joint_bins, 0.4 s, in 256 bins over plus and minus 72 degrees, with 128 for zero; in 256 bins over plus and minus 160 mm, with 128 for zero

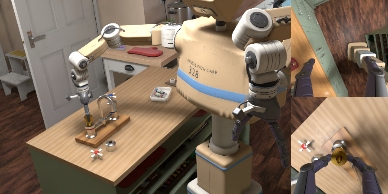R joints 93 64 -122 65 -64 13 -152, 359 -581 142, 0 0 -100, -40 -92 0, 35, tips 0 -27 145, 0 24 146. L joints -23 146 24 82 -85 50 -162, 366 455 483, 2 0 -100, 0 -100 0, 126, tips 0 75 146, 0 -74 147. Torso joints 669. Base. Camera 968 905 1015, -49 -75 -45, -81 58 -10

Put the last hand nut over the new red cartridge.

124 126 128 125 132 129 128 41 128 128 128 128 128 128 128 128 128 128 128 128 128 255 128 128 128 128 128 128 128 128 128 128
